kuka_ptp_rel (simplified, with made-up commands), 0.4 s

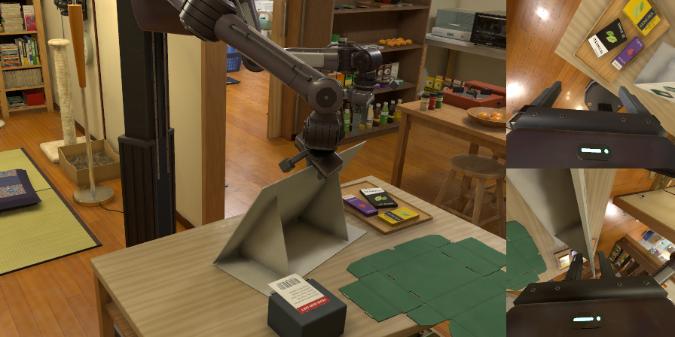R joints 74 35 -109 47 -61 54 -135, 526 -221 1006, -21 68 -70, -81 28 52, 30. L joints 17 -2 9 80 -33 -98 25, 533 228 981, 0 0 -100, 0 -100 0, 110. Torso joints 945. Base. Camera 825 -1327 1494, -35 85 -40, 92 40 3

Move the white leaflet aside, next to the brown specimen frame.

R: PTP_REL {A1 -0.04, A2 -0.12, A3 -0.13, A4 -0.19, A5 0.03, A6 0.17, A7 -0.04}
R: GRIP(0.0)
L: PTP_REL {A1 0.04, A2 0.02, A3 -0.01, A4 -0.07, A5 0.01, A6 0.02, A7 0.00}
